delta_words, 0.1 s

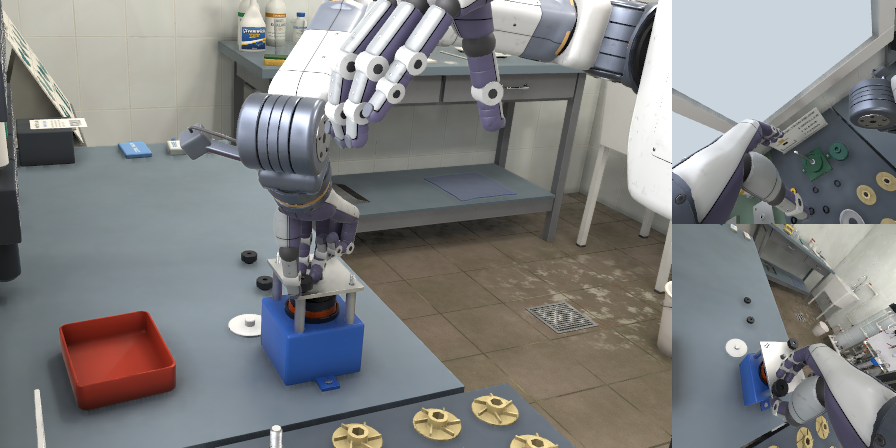R -16 366 724, 0 100 0, 31 0 95, 29, tips 14 25 124, 24 69 125, 6 69 125, -10 41 64, -22 38 58. L 65 114 475, 0 100 0, 92 0 40, 96, tips 15 12 123, 21 -106 124, 4 -106 125, -13 -107 122, -28 -104 102. Base. Camera 505, 2 38 92, 100 -6 0

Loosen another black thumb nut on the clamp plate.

R left 2 away 1 cw 30 close 1t500500500i500500500m500500500r500499501l500501501 L away 1 B500500500
